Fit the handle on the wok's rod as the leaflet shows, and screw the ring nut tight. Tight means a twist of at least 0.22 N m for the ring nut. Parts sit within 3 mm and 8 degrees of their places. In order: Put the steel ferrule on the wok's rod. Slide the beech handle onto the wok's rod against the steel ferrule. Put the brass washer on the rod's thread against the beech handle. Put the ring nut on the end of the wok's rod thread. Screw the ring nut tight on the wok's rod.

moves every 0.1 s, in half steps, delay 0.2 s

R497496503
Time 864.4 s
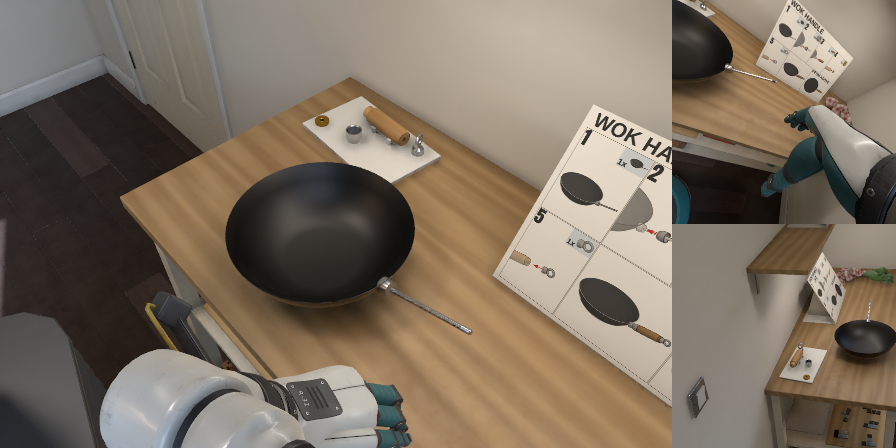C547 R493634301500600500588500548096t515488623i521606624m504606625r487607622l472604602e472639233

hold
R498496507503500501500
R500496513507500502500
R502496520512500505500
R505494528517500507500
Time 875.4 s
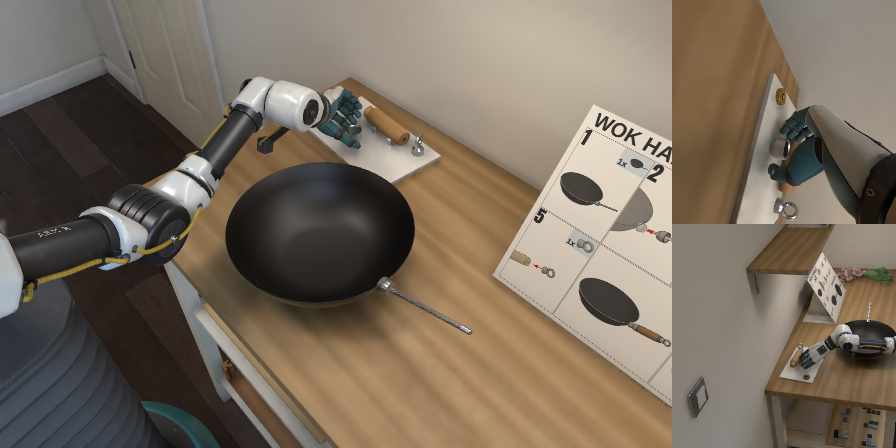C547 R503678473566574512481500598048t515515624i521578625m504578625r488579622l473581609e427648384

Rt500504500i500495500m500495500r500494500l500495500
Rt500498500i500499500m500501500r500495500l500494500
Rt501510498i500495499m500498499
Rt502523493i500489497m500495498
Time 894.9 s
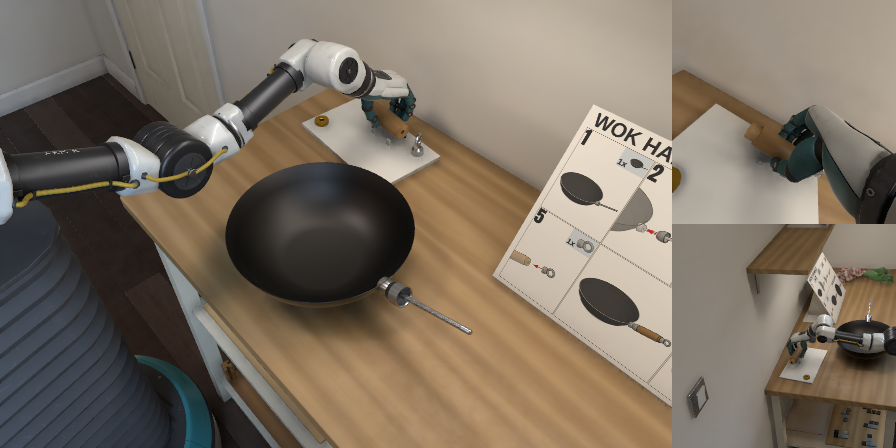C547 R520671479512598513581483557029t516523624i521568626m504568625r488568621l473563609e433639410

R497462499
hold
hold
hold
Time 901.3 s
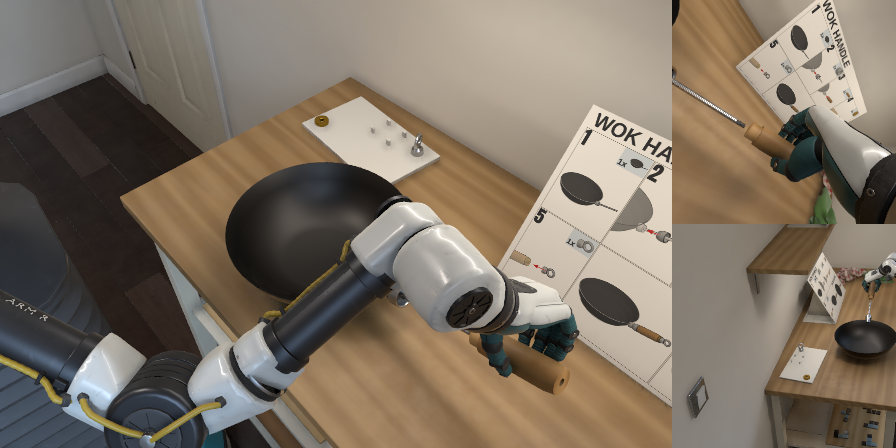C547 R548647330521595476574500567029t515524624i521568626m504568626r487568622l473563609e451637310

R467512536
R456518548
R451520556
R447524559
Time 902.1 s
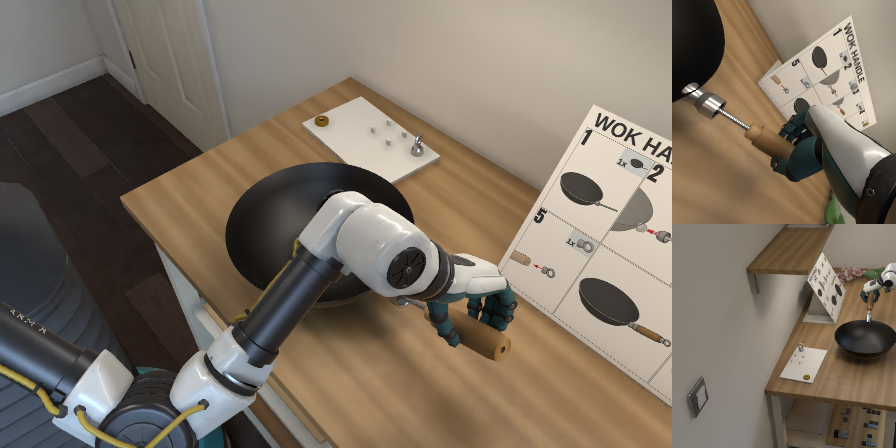C547 R536654344522594475574501567029t515524624i521568626m504568626r487568622l473563609e445647310

R469512535
R481506521
R487502513
hold
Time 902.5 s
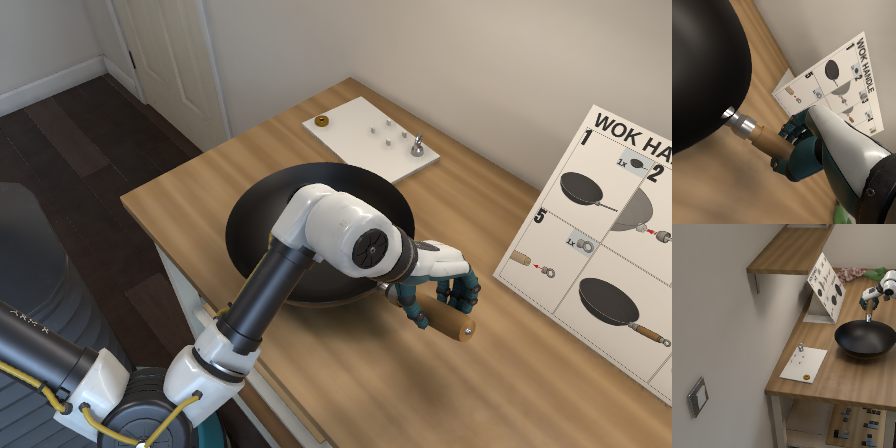C547 R527659354522594475574500567029t515524624i521568626m504568626r487568622l473563609e441654315

hold
hold
Rt500513497i499493498m500496499r501499500
Rt499500500i500499500m500499500r500499500
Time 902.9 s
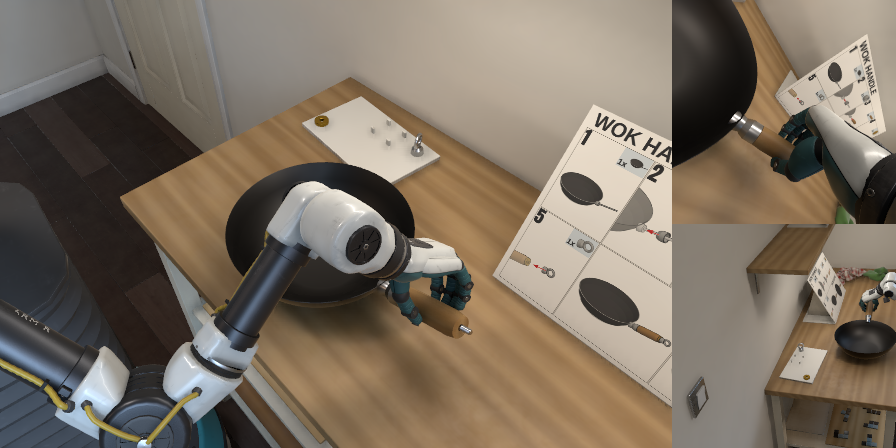C547 R526660355521595475574501567029t515524624i521568626m504568626r487568622l473563609e441655316

Rt500498500i500502500m500502500r500502500l500502500
Rt500496500i500504500m500504500r500504500l500505500
Rt500491499i500511499m500509499r500509500l500514501
Rt500484499i500517499m500515499r500512500l500520501
Rt500488500i500513500m500514500r500512500
Rt500494500m500509500r500509500
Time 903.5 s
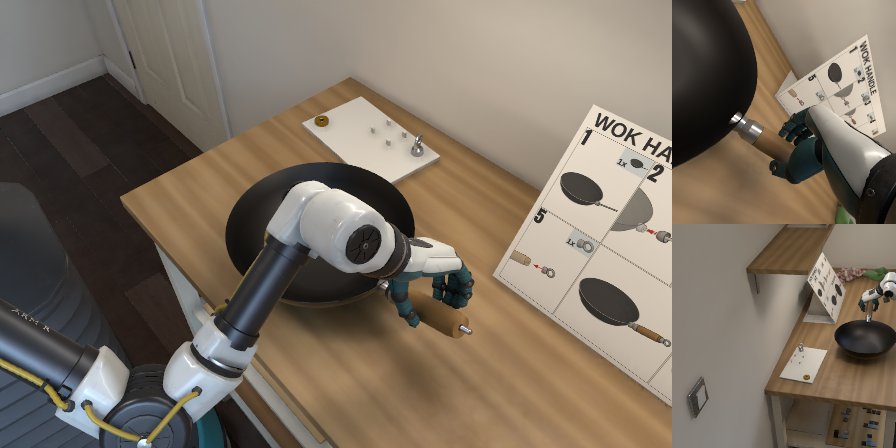C547 R526660355521595475574501567043t515516624i521575625m504574626r488575622l473572610e441655316

Rm500503500l500505499
Rt500501500
hold
R496494501
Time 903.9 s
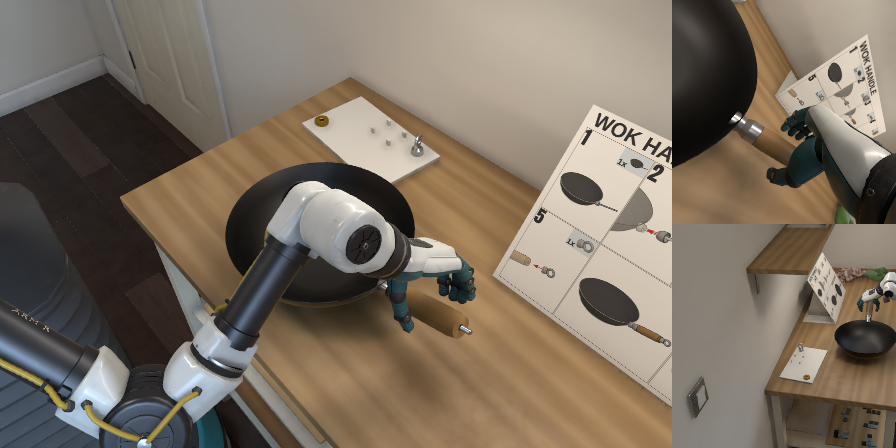C547 R526660355521595475574501567063t515507624i521586625m504586625r488585622l473585610e441655316

R494488502
R493480504
R490466509
R488450514
R486444515
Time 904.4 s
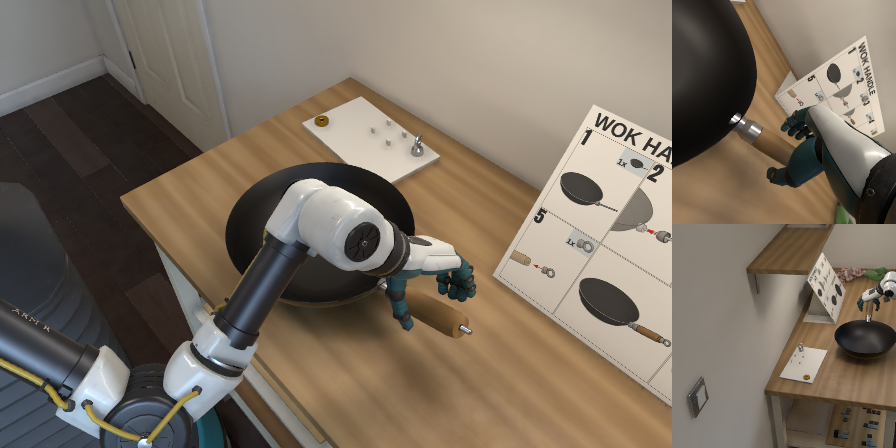C547 R526658356521595475574501567063t515508624i521586625m504586625r488586622l473588609e441654317

R487454513
R492470507
R495484504
hold
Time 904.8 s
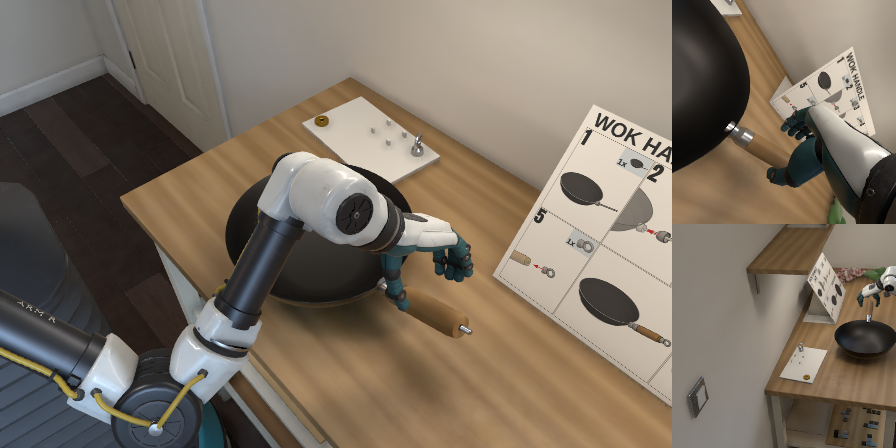C547 R524651358522595475574500567063t515508624i521586625m504586625r488586622l473588609e444653321

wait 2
Ri500501500m500499500
Rt500495501i498506501m500488496r500494499l500499500
Rt500488501i496513500m501467479r501472488l502482501
Rt500483499i495517498m502461461r501459469l506458487
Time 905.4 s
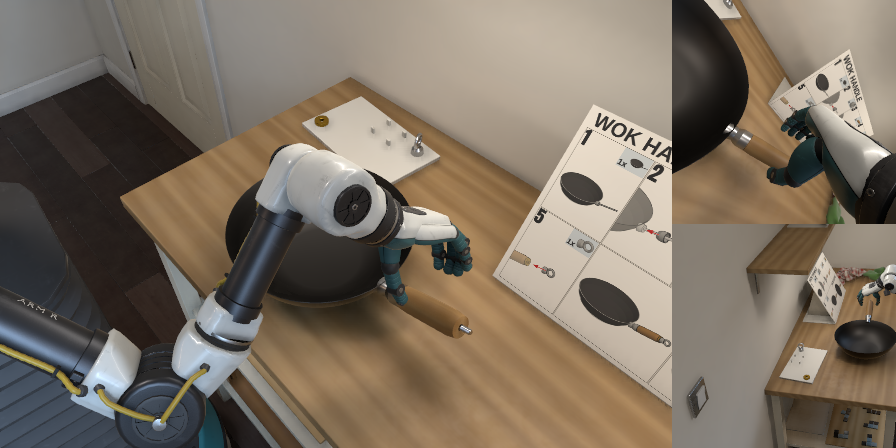C547 R523648358521595475574501567063t515508624i521586625m504586625r488586622l473588609e444652322

Rt500485498i496513497m502473456r502464453l507453464
Rm502489470r501481457l503471454
Rr501496475l501491466
Rm500499496r501499491l500501483
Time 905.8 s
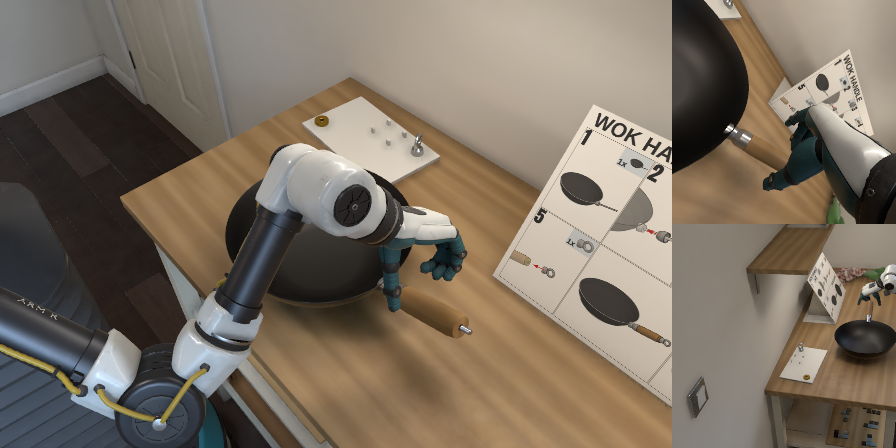C547 R523648358521595475574501567065t515494624i517601625m505549597r489551601l477557605e444652322

Rm500500498l501500496
Rr500500499l501500498
Rl500500499
Rt500501500i500498501l500501498
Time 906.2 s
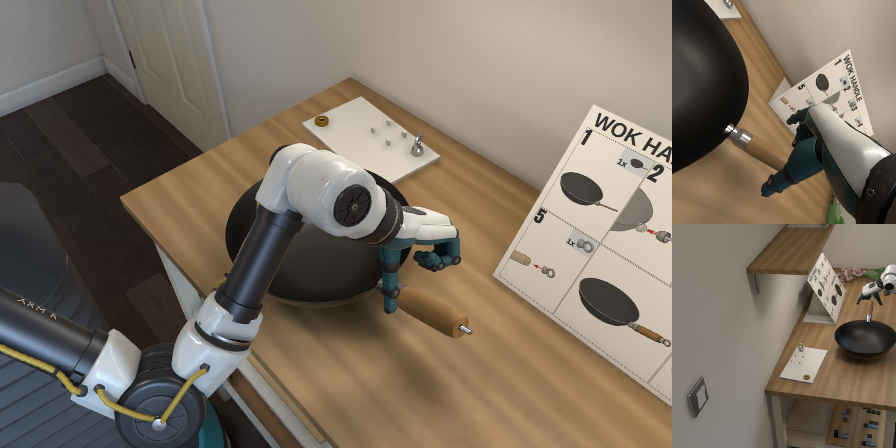C547 R523648358521595475574501567072t515488623i515605623m506544574r490540567l479538561e444652322

R497494509t500512501i499483499
R495490525503498501500t500511501i499481496
R490482556504496505500t500513499i500484493
R488476588506494506500t500511494i501487484
R484476614507494508500t500513487i501490488
R483482623507492508500t501512484i501497492
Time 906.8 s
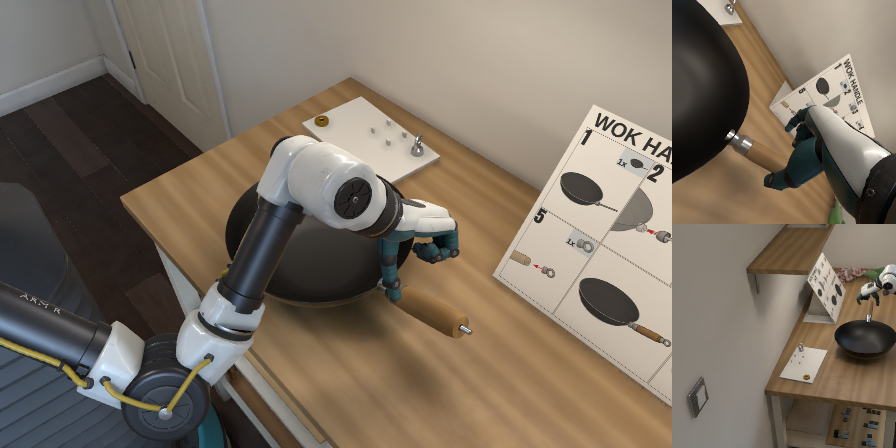C547 R523648361521595476574501568052t515498624i515587622m506544574r490540566l479539560e445653328

R481492626507492508500t501510489i500501500
R483502625509492508500t500505500i501495498m500500499r500500499l500500499
R483512625509492508500t500502498i500497499m499500500l500500499
R483518625509492508500t500504499i501495498m500500499r500500499
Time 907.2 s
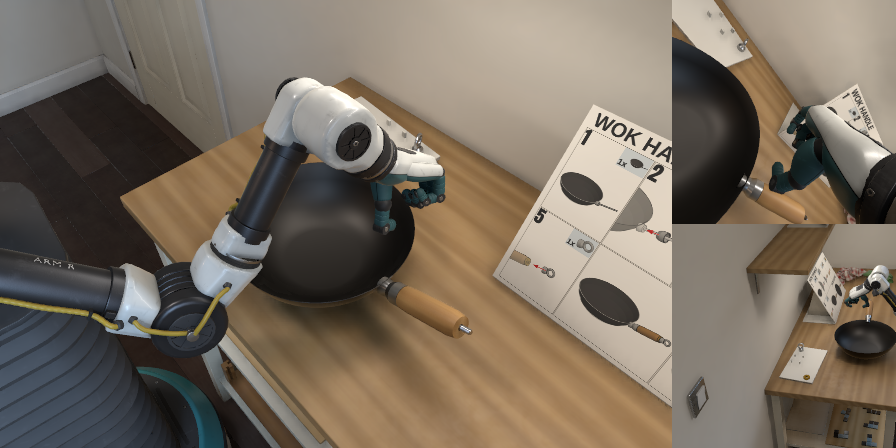C547 R521644382516597482571502571032t516514610i516578608m506544574r490540566l479539560e445651354

R483526623509492508500t501513493i502491496m500500497r500500497l501500497
R484534621509492508500t500499500i500499500m501500500r500500501l501500500
R483542619509492508500t500497499i499504501m500500501l500500501
R485546616509494508500r500500502l500500502
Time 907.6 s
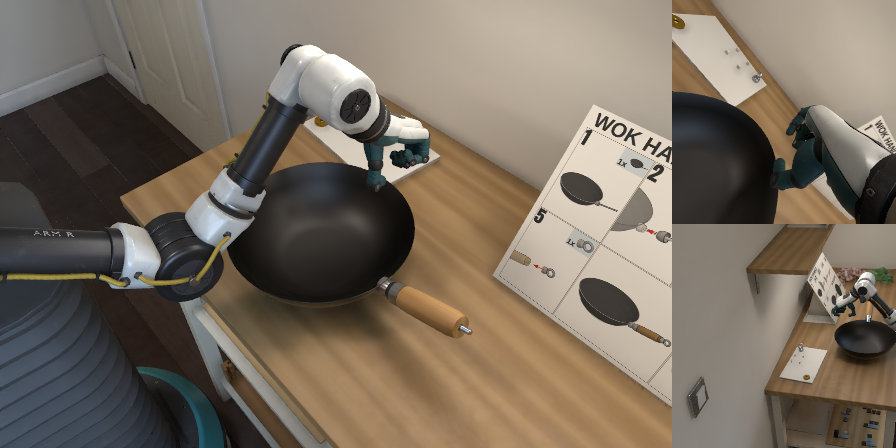C547 R517648409511599489566502575021t516521607i517572606m506544573r490540565l479539559e440648372

R484552614509494508500
R485558612508494506500
R485564605508492506500
R487568599508494506500
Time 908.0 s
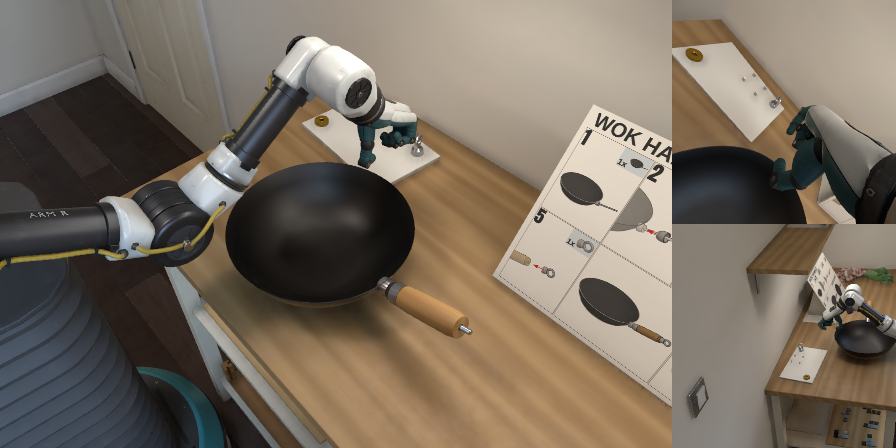C547 R515658432505600494563502578026t516519606i516575607m506544574r490540566l479539559e436644383

R490558579508496504500
R490542556505496503500
R495522531504498501500
R495508512
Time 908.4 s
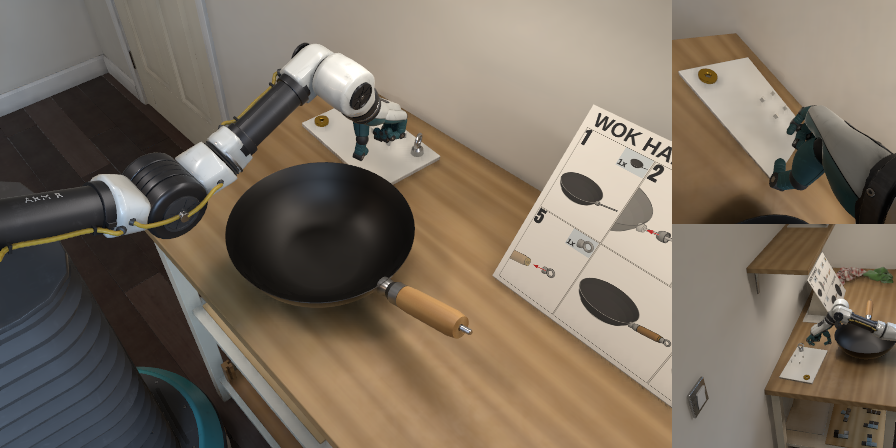C547 R513669450501600498559501581026t516518606i516576607m506544574r490540566l479539559e434638390

hold
hold
hold
B500500502
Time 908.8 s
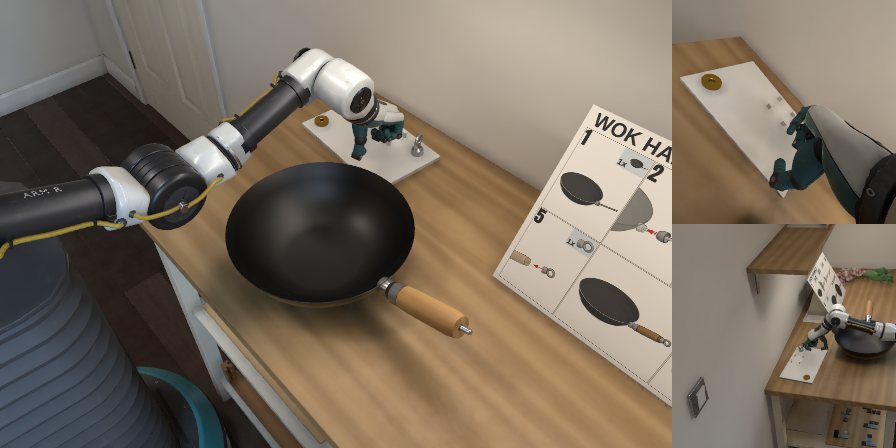C547 R512674456500600500558500581026t516518606i516576607m506544574r490540566l479539559e434636391

B500497511
B499492528
B499487546
B499483559
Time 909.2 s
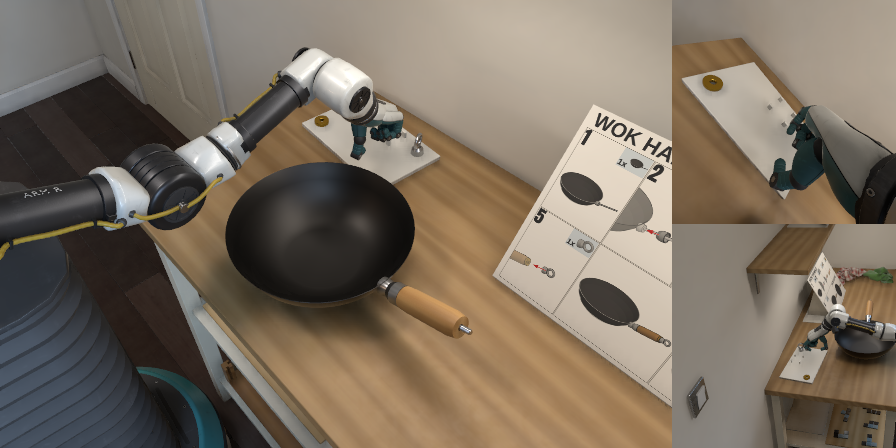C547 R511674457500600500557500582026t516518606i516576607m506544574r490540566l479539559e434636392

B499481565
B498482564
B499484556
B499488542
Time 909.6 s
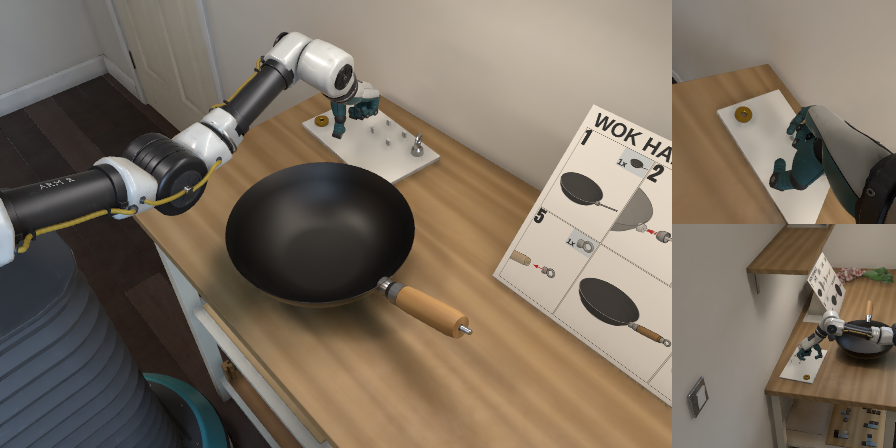C547 R502674473500600500546500589026t516518606i516576607m506544574r490540566l479539559e433636399

B499493525
hold
hold
hold
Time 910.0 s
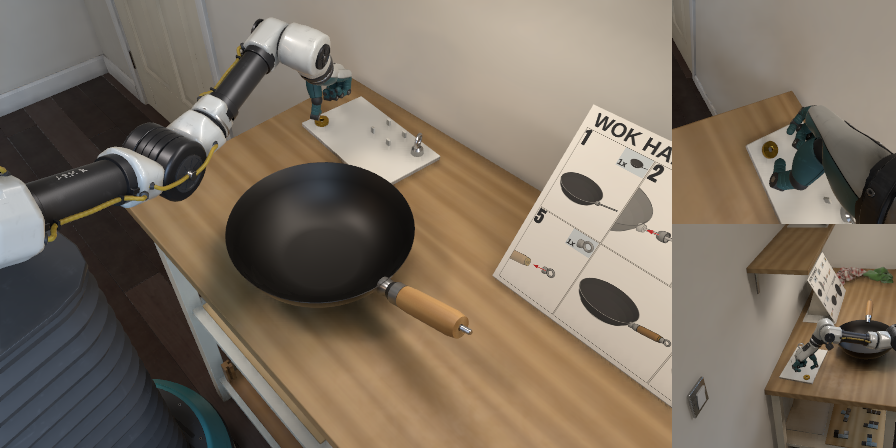C547 R488674489500600500533500594026t516518606i516576607m506544574r490540566l479539559e431636405

hold
hold
hold
hold
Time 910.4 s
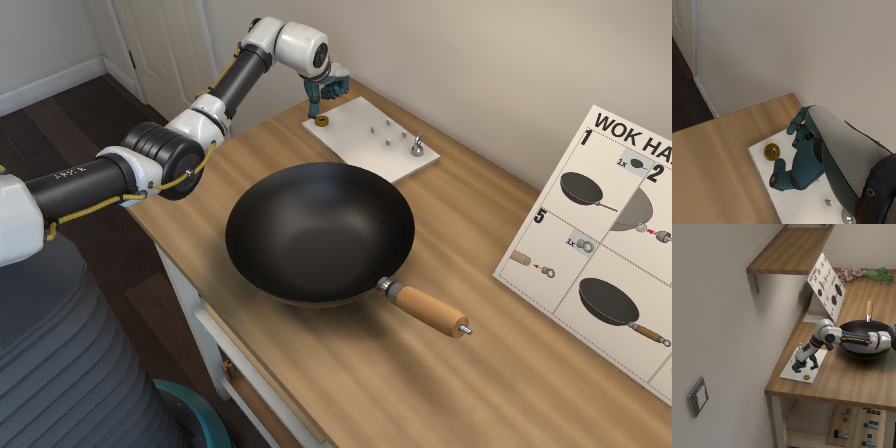C547 R488674489500600500533500595026t516518606i516576607m506544574r490540566l479539559e431636405

hold
R496506499
R497516499
R497530497
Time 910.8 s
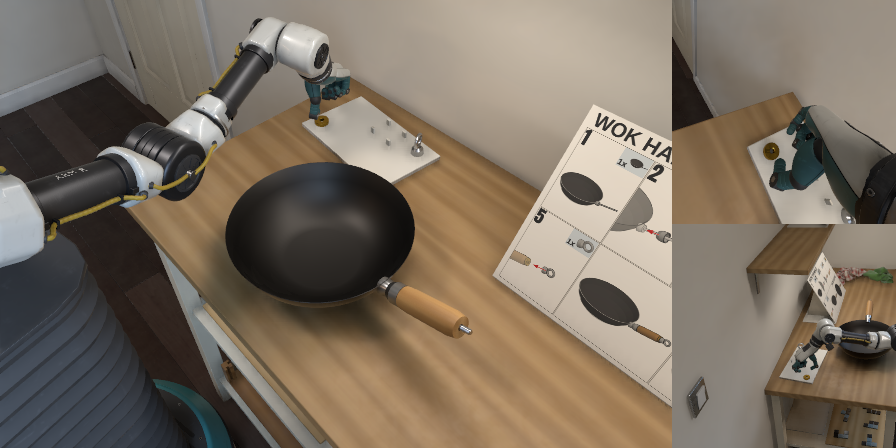C547 R488674489500600500533500594026t516518606i516576607m506544574r490540566l479539559e431636405

R497536497
R497536497
R497528499
R498516501
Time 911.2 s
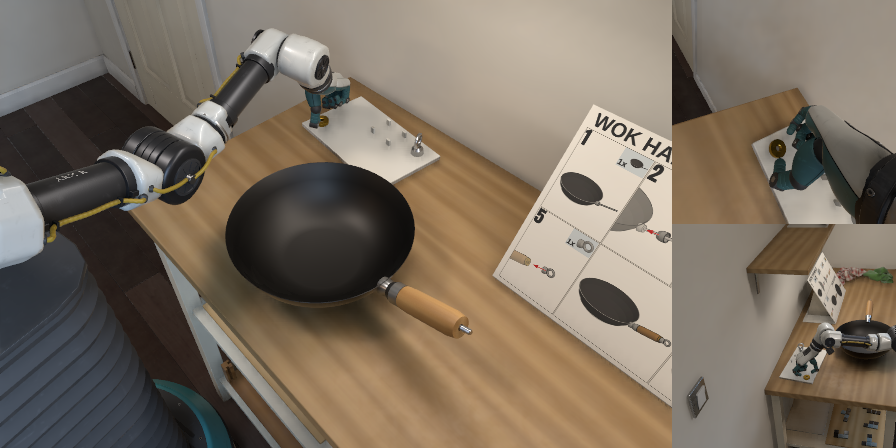C547 R488680489500600500533500595026t516518606i516576607m506544574r490540566l479539559e431637404

R497508499
R497502499
hold
hold
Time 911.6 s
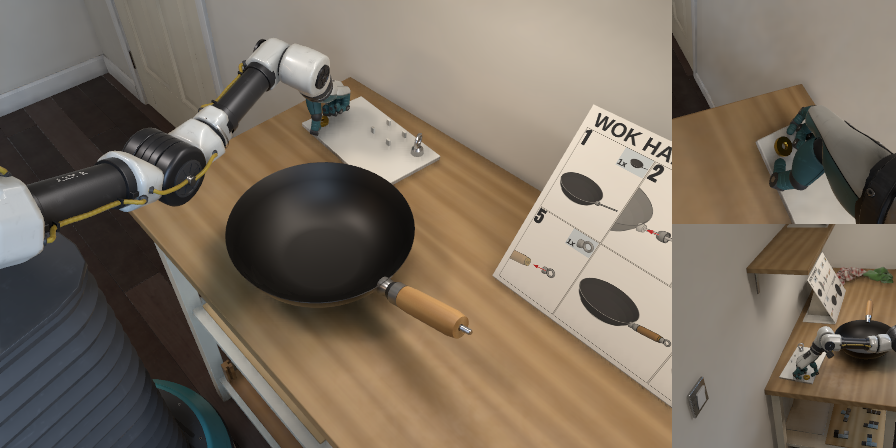C547 R488684489500600500533500595026t516518606i516576607m506544574r490540566l479539559e431638404

hold
Rt501505500i501495500
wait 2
Ri500496501
Ri500496501
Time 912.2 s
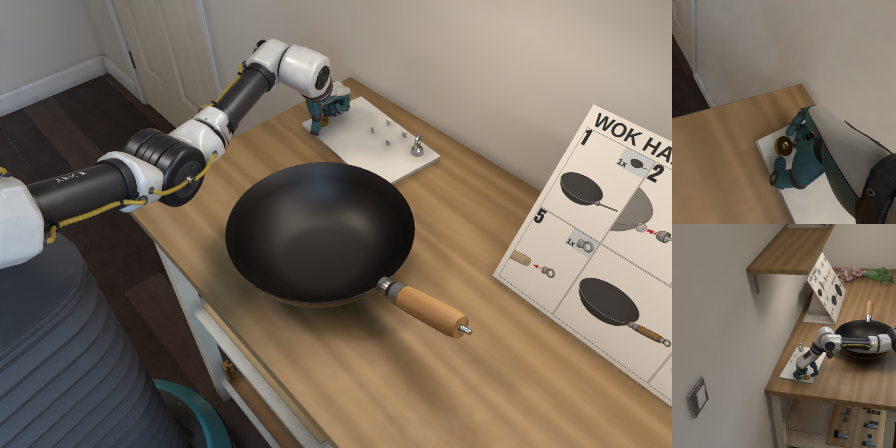C547 R488684489500600500533500595023t517520606i517574607m506544574r490540566l479539559e431638404

Rt499497500i500496500
Rt499495500i500495500
Ri500495500
Rt500498500i501495500
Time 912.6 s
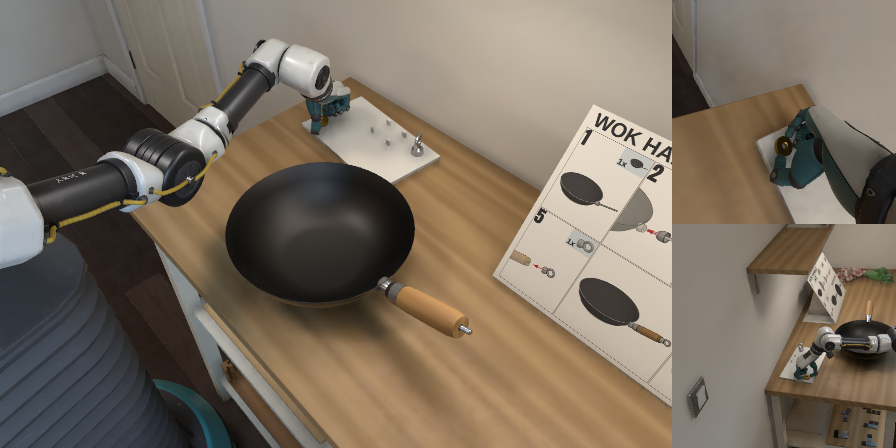C547 R488684489500600500533500594018t517523606i517568608m506544574r490540566l479539559e431638404

Ri501495500
Ri501495500
Ri499500500
Rt500503499i500499499r500500499
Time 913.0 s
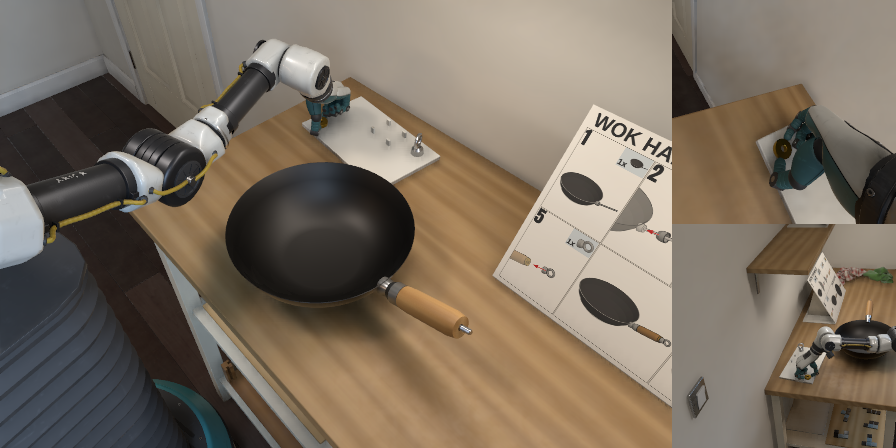C547 R488684489500600500533500595019t516519606i518563607m506544574r490540566l479539559e431638404

Rt500506499i500497498m500500497r500500497l500500497
Rt500508498i501494497l501500497
Rt500506499m500500497r500500497
Rt500505498i502491497m500500497r500500497l501501498
